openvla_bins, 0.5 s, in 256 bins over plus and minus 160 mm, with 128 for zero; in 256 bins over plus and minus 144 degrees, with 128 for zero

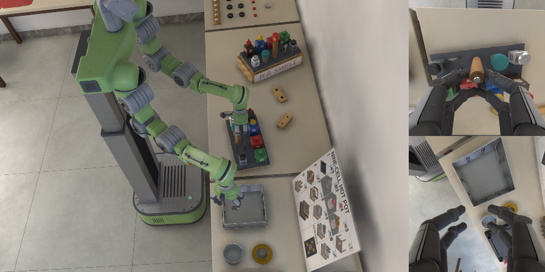R 94 258 1502, 11 56 82, 92 25 -30, 40, tips 19 -28 146, 18 28 147, -18 28 146, -18 -28 146. L 174 -32 1804, 11 56 82, -1 -82 57, 19, tips 19 17 146, 18 -18 146, -18 -5 142, -18 5 142. Base. Camera 1612, -11 -57 -82

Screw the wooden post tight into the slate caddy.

128 128 128 128 128 128 81 128 128 128 128 128 128 128 128 128 128 128 128 120 138 122 134 158 172 8 128 128 128 128 128 128 128 128 128 128 128 128 128 128 128
